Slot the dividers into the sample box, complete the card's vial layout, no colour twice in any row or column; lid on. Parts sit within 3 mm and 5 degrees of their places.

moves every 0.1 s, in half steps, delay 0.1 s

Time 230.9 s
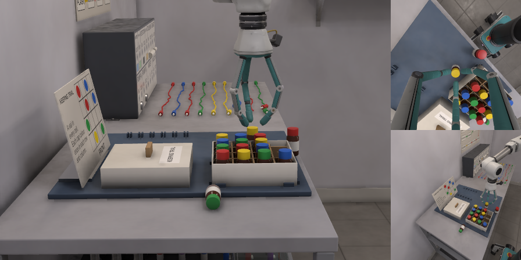C515 R527579571500600500523500403028t500480700i518510700m481511700e562479648

R500524498t500506500i495497500m505497500
Rt500501500i495497500m505497500
R500508498t500504498i495497498m505497498
Rt500509497i490494496m510494496
Rt500513496i486493494m514492494
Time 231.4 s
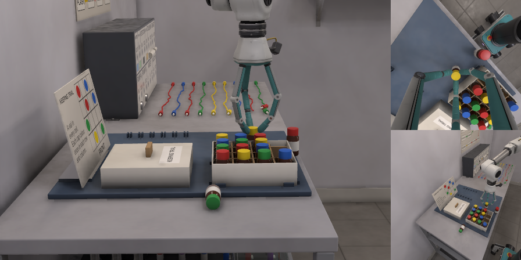C515 R527582571500600500523500403021t500484700i514508700m484509700e560481648

Rt500512496
hold
Ri487492495
Rt500510497m513491495
R503496497t500512496i485491494m516489494
R503484497t500516495i480488492m520487492
R503464495t500517494i480488491m521487491
R505436489
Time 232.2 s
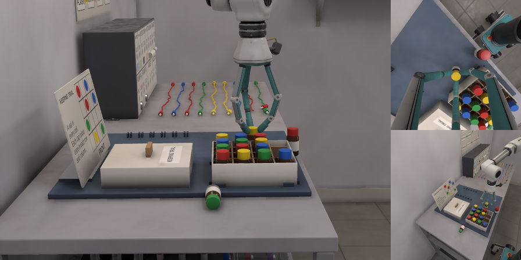C515 R527582571500600500523500403019t500485699i514508699m485509700e560481648

R507416479m521486491e513462495
R513410460e506452485
R517414442
R525430419
R529448400
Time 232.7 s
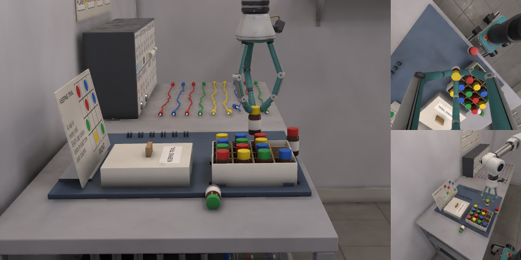C515 R528568567500600500522500403019t500485699i513508699m485509699e561473646

R535470385
R537486375
R537500377
R534512387e446482405
R529524410
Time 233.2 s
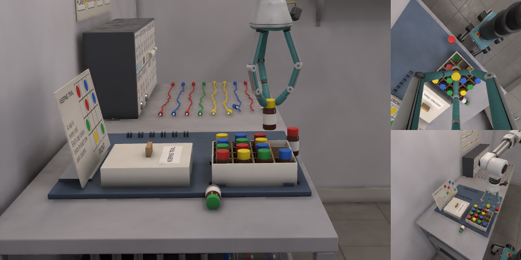C515 R534562545500600500523500403019t500485699i513508699m485509699e550466629

R522534433
R516534458
R507530477
R504520491
hold
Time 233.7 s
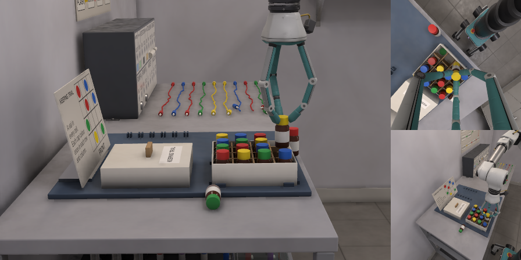C515 R538568533500600500523500403019t500485699i513508699m485509699e543465616

hold
hold
hold
R502508498t500514495i481489492m519486491
R502518498t500512496i484491494m516488493
R502532498t500510497i487492495m514489494
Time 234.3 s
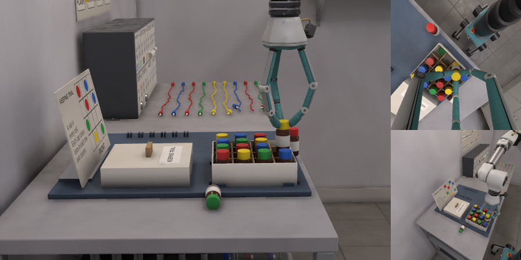C515 R538569532500600500523500403019t500485699i513508699m485509699e542466615

R502542498t500510497i488493496m512491495
R502548498t500509497i489494496
R502546498t500508498i490494497m511492496
R502538498i491494497
R502530498m510493496
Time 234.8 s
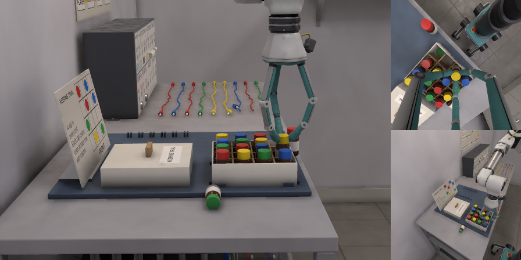C515 R538578532500600500523500403020t500485699i513508699m484509699e540470614

Rt500508498i491495497
hold
Ri492495497
Rt500507498m509493497
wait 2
R500502498t500504499i496497498m505497498
Rt500501500i500500501m501500500
Rt500499500i501500500m499500500
R502496498t500498500i501501500m498500500
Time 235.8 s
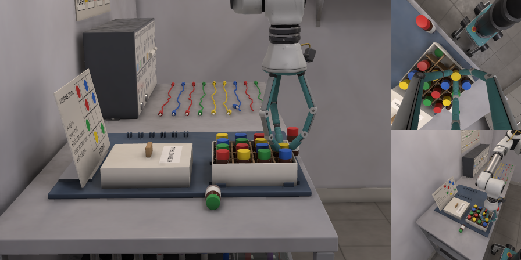C515 R538582533500600500523500403022t500483700i515509700m484509700e539472613

R504482501t500497500i502501500m498501500
R506464508t500497500i502501500m498501500
R513452532t500492500i507504500m493504500
R523450563t500492500i508505500m494504500e552474578
R533460596
R541472618t500497500
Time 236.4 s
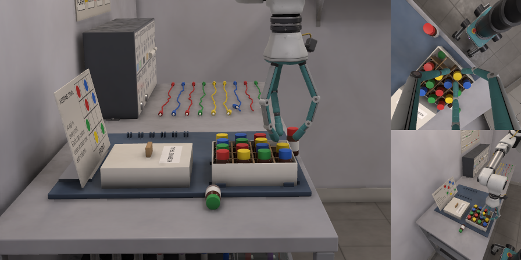C515 R539576537500600500523500403038t500475700i521512700m477513700e543469619

R544486623t500499500
R541494616
R536500601
R529506580
R522512556
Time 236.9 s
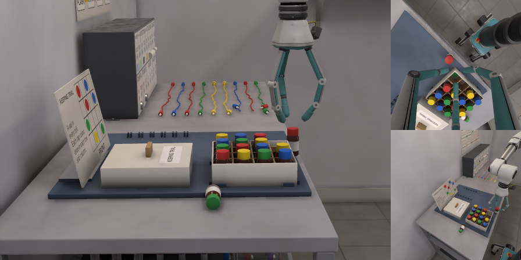C515 R547573560500600499523499403043t500472700i524514700m476514700e560471643

R515516534
hold
R505506505
hold
hold
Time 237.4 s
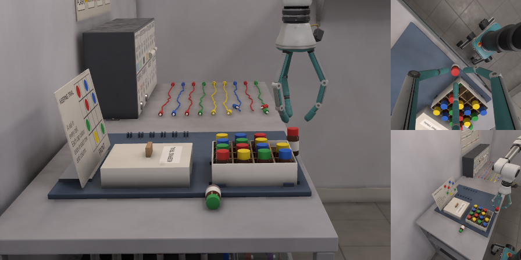C515 R549575568500600500523500403043t500472700i524514700m476514700e566474650

hold
R498510498t500503500i497498500m503498500e502502502
R497522497t500505500i495497500m505497500
R497530497t500505500
R498534498t500505500i495497500m505497500
R500530498t500505500i495497500m505497500
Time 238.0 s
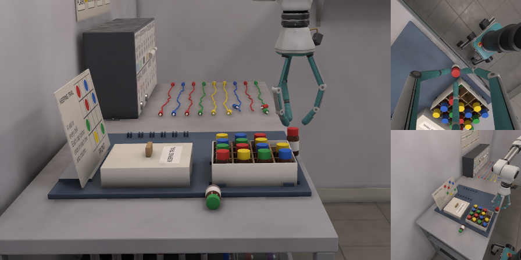C515 R549578568500600500523500403034t500477700i520512700m480511700e565475649

R501524496t500505500i495497500m505497500
R501514496t500505500i495497500m505497500
Rt500505500i495497500m505497500
Rt500502499i496498499m503498499
Rt500506497i491495496m508495496
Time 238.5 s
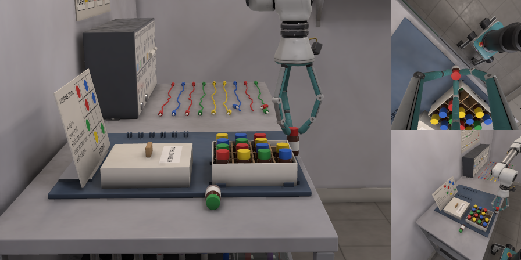C515 R549582568500600500523500403021t500483700i515509701m485508700e563477648

Rt500510496i486492494m513492494
Rt500511497m514493495
Ri487492495
Rt500510497
R502496498t500511496i484490493m516491494
R500482498t500515495i480487491m520489492
R501462494i479487491m521488492
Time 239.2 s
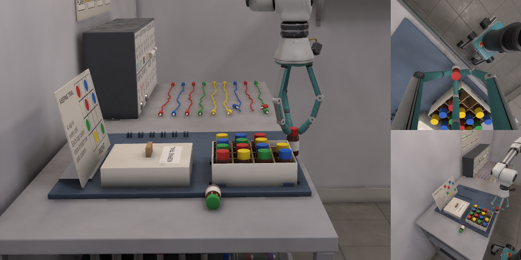C515 R549583568500600500523500403020t500484699i514509699m486508699e563477648

R495434485
R493416470t500515495e510460490
R482418446e487452466
R472432424e464452442
R464456406e442460421
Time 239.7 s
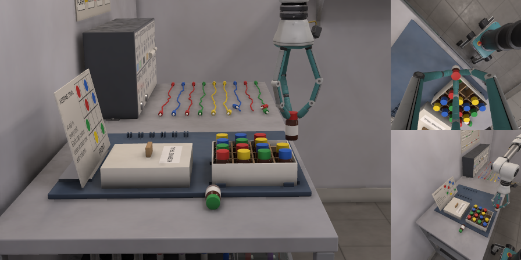C515 R547571564500600500523500403019t500484699i514508699m486508699e564471647

R460478396
R463496403
R470506417
R480514442
R489518467
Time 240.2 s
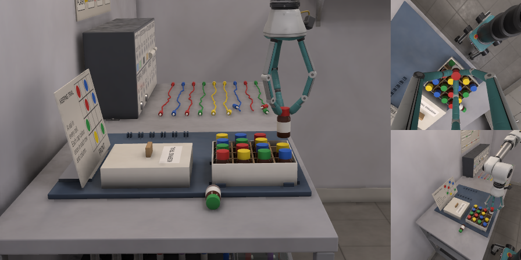C515 R540567546501600501523500403019t500484699i514508699m486508699e551465629

R495516485
R499508494
hold
hold
R503508497t500514495i481487492m519490492
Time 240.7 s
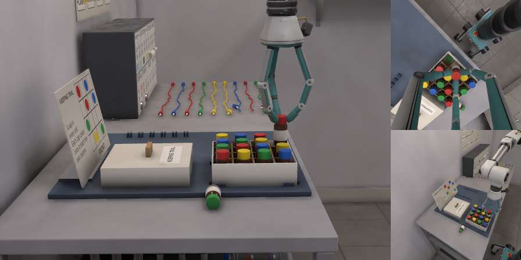C515 R538569542500600500523500403019t500484699i514508699m486508699e548466625

R503518497t500512497i484489494m516491494
R503534497t500510497i486490494m514492495
R503542497t500509498i488491495m512493496
R501548496t500508498i488492496m511494496
R501546496i489493496m510494496
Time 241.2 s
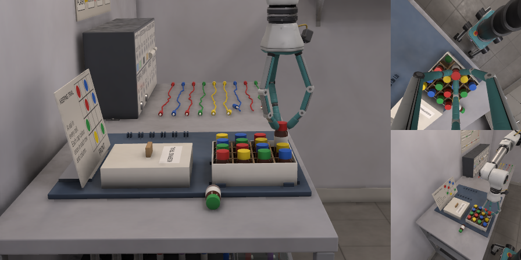C515 R538574542500600500523500403020t500484699i514508700m486508699e546468624

R500538498t500508498
R502530498t500507498i490494496m509495497
hold
hold
Rm508495497
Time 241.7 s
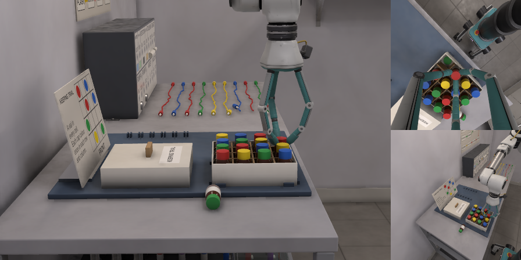C515 R538581542500600500523500403020t500483699i514508700m486508699e543472623

R502500498
hold
Ri491494497
Rt500505499i493496498m506497498
R500502498t500502499i498498499m502499499
Rt500499500i501500500m499500500
Rt500498500i501500500m499500500
R500496498t500498500i501501500m498501500
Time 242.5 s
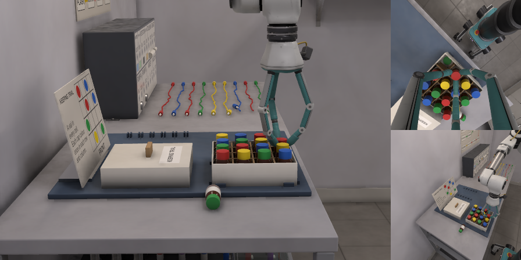C515 R538582542500600500523500403022t500482699i515509700m485508699e543472623

R499480496t500497500i502501500m498501500
R494464488t500495500i505503500m495503500e509482504
R481452467500490500500t500495500i506503500m495503500e500480484
R462452442500478500500t500496500m496503500e485488460
R445462420500466500500i502501500e470498436
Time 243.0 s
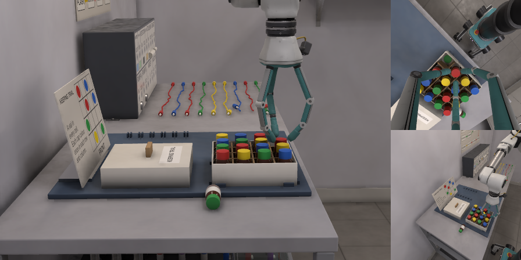C515 R537578541500600500523500403033t500476699i520512700m480511699e544471622

R431476406500458500500
R427486399500452500500
R426492395500450500500
R424496394500450500500
R424500394500450502500
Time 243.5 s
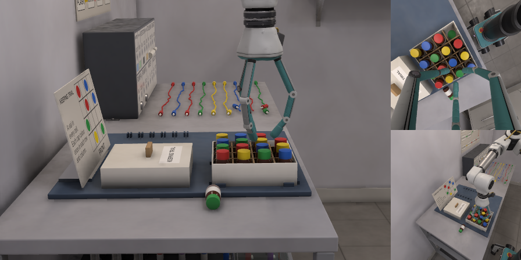C515 R524573524501600500549500413038t500475699i522513700m478513699e536472606

R424506394498450502500
R427516397498450502500
R432528404498452502500
R440544414500456502500
R454554434500468502500
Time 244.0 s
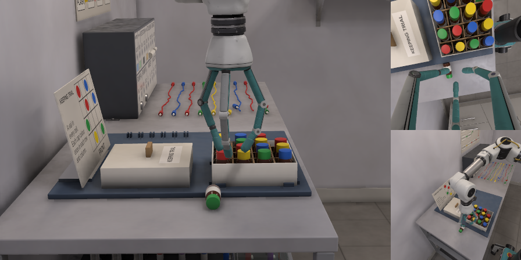C515 R509575504501600500575499434038t500475699i522513700m478513699e529480587

R468558454500480502500
R482552473
R493542486
R499526494500498502500
hold
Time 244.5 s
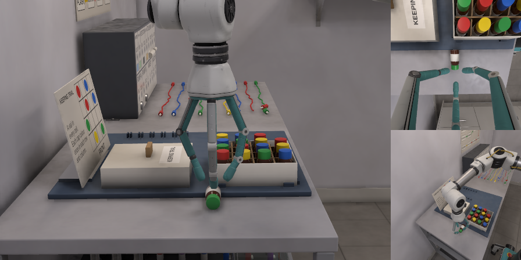C515 R502586494501600500584499446038t500475699i522513700m478513699e526489577

hold
hold
hold
R500510500
R498520500
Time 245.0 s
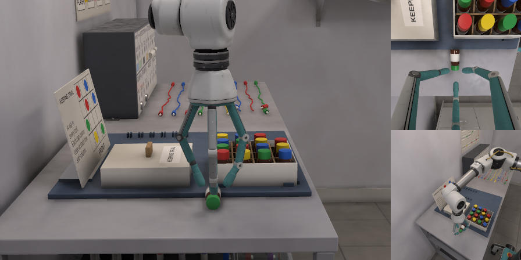C515 R502587494501600500585500447038t500475699i522513700m478513699e526490577

R498532500
R498538498
R500538498
R502532498
R502520498
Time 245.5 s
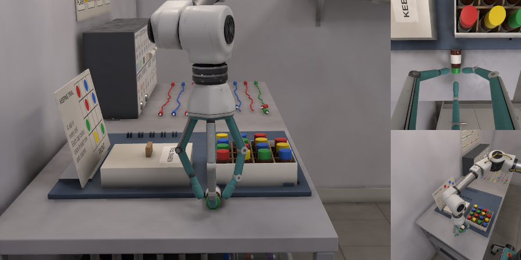C515 R502594494501600500584499447038t500475699i522513700m478513699e526494576

R502510498
hold
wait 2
Rt500502500i497499500m502499500
Rt500508500i492496500m507496500
Rt500512500i490494500m510494500
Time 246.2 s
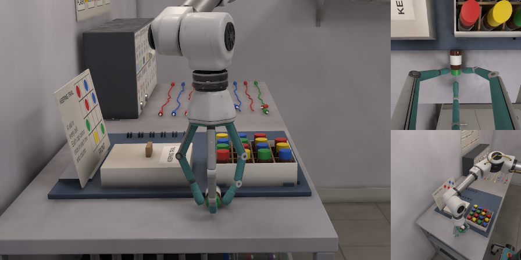C515 R502596494501600500584500446037t500475699i522512700m478512699e526495576

Rt500502499i496498499m503498499
Rt500500499i498497498m501500499
hold
Rt500504500i498497499m501499500
hold
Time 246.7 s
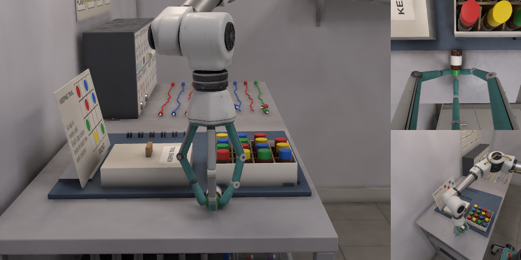C515 R502596494501600500584500446025t500479699i516510699m485509699e526495576

hold
hold
hold
R502486498
R500472498504498501500
R501458496510498500500
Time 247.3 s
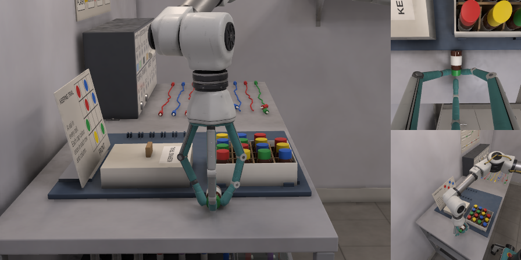C515 R502596494501600500584500447024t500481700i516511699m486508699e526495576

R502450492518498500500
R502448490525500500500
R502446490529500500500
R502448490529500500500
R502448492527500500500
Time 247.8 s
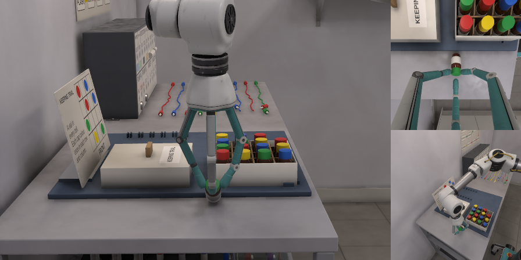C515 R502587494501599511585505448024t500481700i516511699m486508699e527490568

R504456493523500499500
R501464494516500500500
R503478497
hold
hold
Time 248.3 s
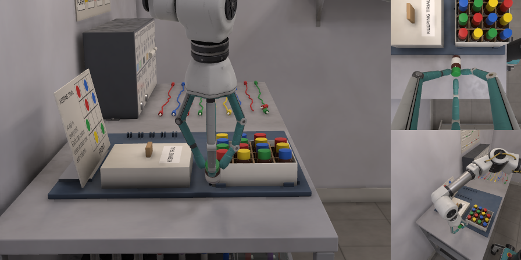C515 R502579494501597525585512449024t500481700i516511699m486508699e529486558

hold
hold
R502484498502500500500
R502468498
R504446501506500499500t500502499i498496499
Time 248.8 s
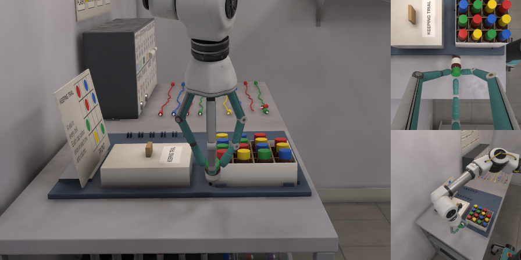C515 R502578494501597526585513449024t500481700i516511699m486508699e530485557

R507434506508500500500
R514432518510500500500e513456495
R524436530510500500500
R534450547513500499500
R538466556513500499500
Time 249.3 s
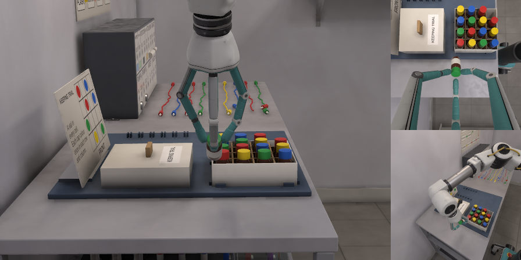C515 R503567497501595530585515450024t500480699i517510699m486508699e532478557

R540482558511500498500
R538492556511500498500
R532496546
R525498534
R516498520
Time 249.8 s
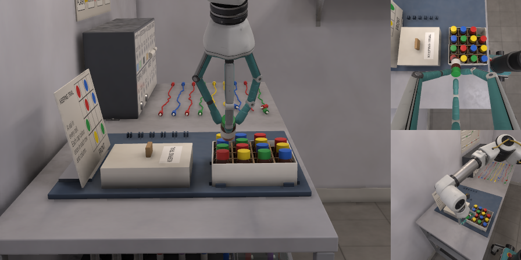C515 R510563508501593537585519451024t500480699i517510699m486508699e532472564

hold
hold
R504498499
hold
hold
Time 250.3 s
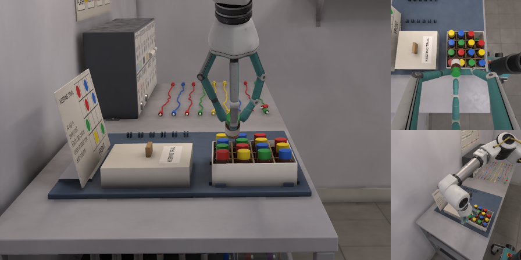C515 R512563511501593538585519451024t500480699i517510699m486508699e532471567

R509492506500498500500t500504499i496495499m502499500
R514486518498494500500t500509497i489491496m508496497
R525484534493484496500t500515495i482487493m515492494
R534486549487474493500t500517494i480486492m516491493
R540492556482466490500i481484492m513493495
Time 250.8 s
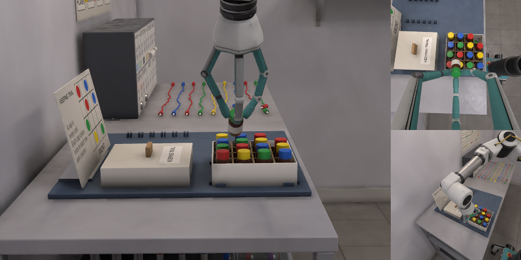C515 R514561514501593536588517455018t500482698i515511699m491505697e533470570

R543494561480460489500t500510497i488487495m506497498
R543496561478458489500
R543496561478458489500t500511497i487486494m507496498
R541496561478458489500i488486494m506496498
R541496561478458489500i487486494m507496497
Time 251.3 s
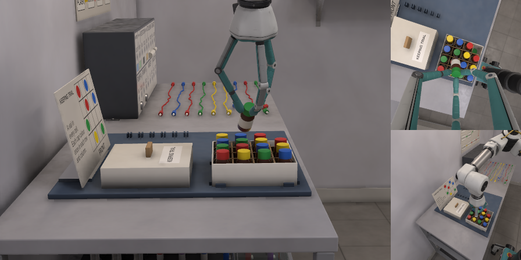C515 R522561525499598522598506478018t500482698i515510699m491505697e534469593

R541498561478458489500t500513496i485484493m509495496
R541498561480458489500t500512497i487486494m507496497
R541498561480458487500t500513496i484484493m508495497
R541498561480456487500t500512497i487486494m506496498
R541498561478456487500t500514496i485484493m508495497
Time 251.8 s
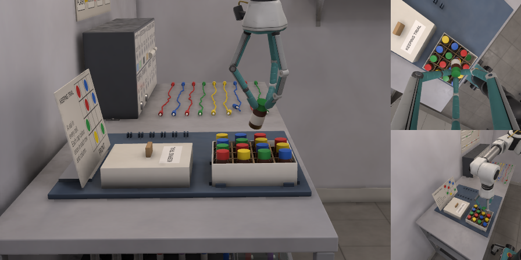C515 R530561537502600507600497507018t500482699i515510699m492505697e539474616

R541500561478458489500t500512497i487485494m506497498
R540504558478458489500t500514496i485484493m508496497
R538512556480462489500t500512497i487485494m506497498e557550593
R531526544486470491500i488486494m505497498e544542570
R523540532
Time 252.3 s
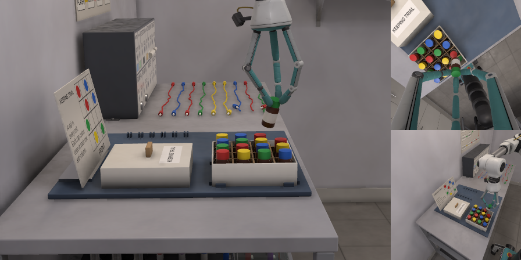C515 R538562548510599494593493536018t500481699i516509699m492505697e549483637

R513542515t500512496
R507536506500496500500
hold
R502510498
hold
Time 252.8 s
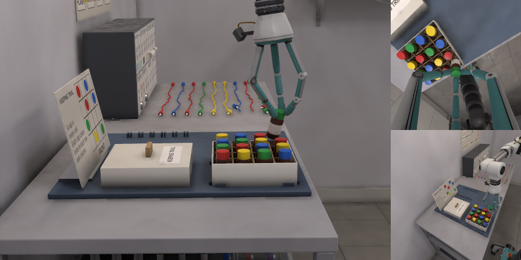C515 R540569551512599492591492542018t500482699i516509699m492505697e552488642

Ri487485494m504498498
hold
hold
R498498500491500488500
R496498501483500476500
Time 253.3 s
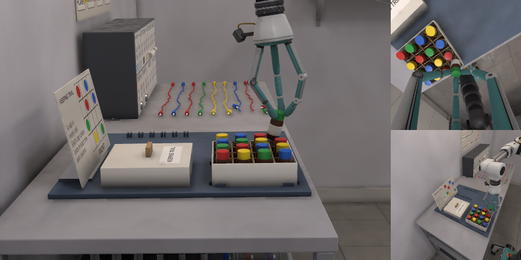C515 R540569551512599492591492542018t500482699i516509699m491505697e552488642

R493498503477500466500
R493498505477500464500m503498499
R496496501483500474500
hold
R500498498495500495500
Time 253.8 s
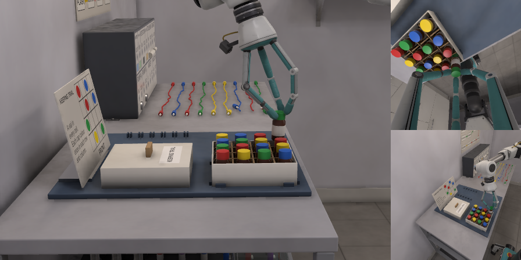C515 R540569551532593480588479543018t500482699i516509699m491505697e554496646

hold
hold
hold
R503508497
R503518497
R503532497
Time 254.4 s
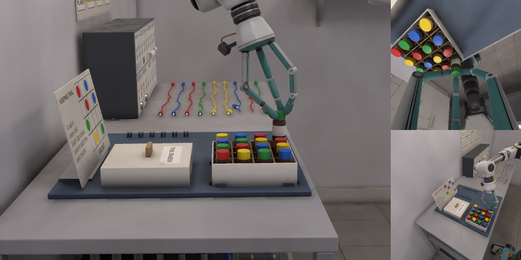C515 R540569551533592479587479544018t500482699i516509699m491505697e554498647

R502542498
R502546498
R502546498t500513496m502498499e502518502
R502538498
R500530498
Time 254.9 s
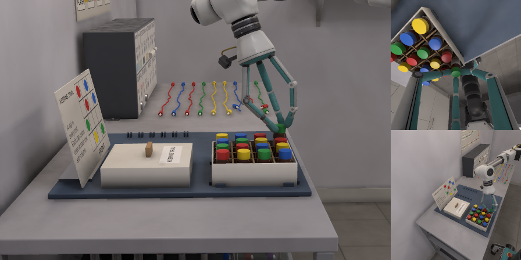C515 R540577551533592479587479544018t500482699i516509699m491505697e554501647

hold
Ri486484493
R500502498
hold
hold
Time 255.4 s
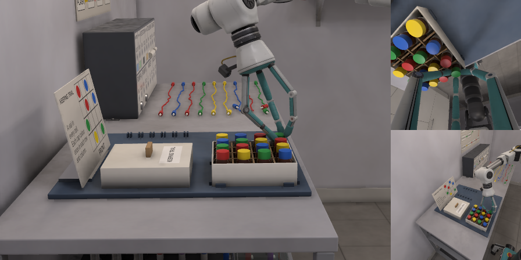C515 R540581551533592479587479544018t500482699i516509699m491505697e553503646

hold
Rt500510497i489488495
R503500497t500504499i496496499m501499500
Rt500499500i501500500m499500500
R503496497t500499500i501500500m499501500
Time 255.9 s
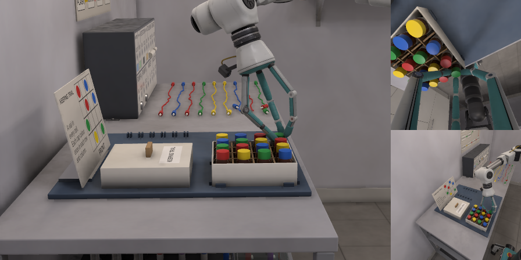C515 R540581551533592479587479544019t500481699i516510700m490505697e553503646

R498482498t500498500i502500500m498501500
R491466496502502500500t500498500i502500500m497501500
R465452492503506503500t500495500i505502500m493504501
R438450486509512506500t500495500m492505501
R406460478512518511500t500497501m493505502
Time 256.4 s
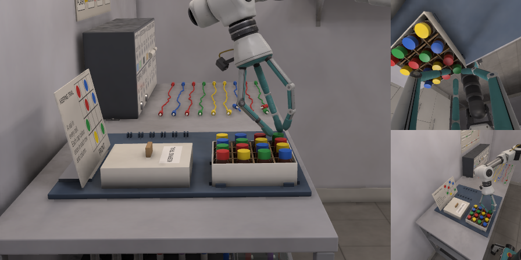C515 R537577551532592479588479542030t500476699i520512700m485508698e553501646

R385472474515522516500m495503502e457464445
R373484473517526516500e453462436
R367490471518528519500e452468432
R365494471518530519500e452472425
R366496469520530521500
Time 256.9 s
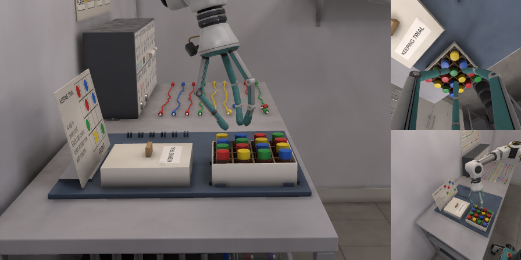C515 R513573546520597485595484525037t500475700i522513700m479512700e545494635

R365496471520528521500
R367496470520528521500m499501500
R373496473518526519500
R383498473516524518500
R401502477513520515500
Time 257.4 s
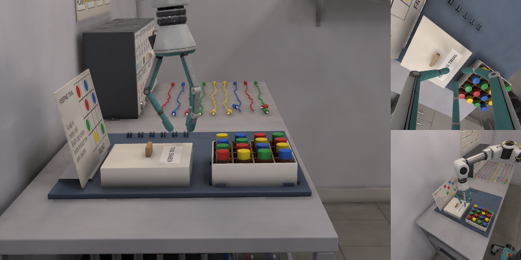C515 R486573542506600495600494505038t500475700i522513700m478513700e535490618

R420506482509514512500
R445512487
R467516492
R484512496502502502500
hold
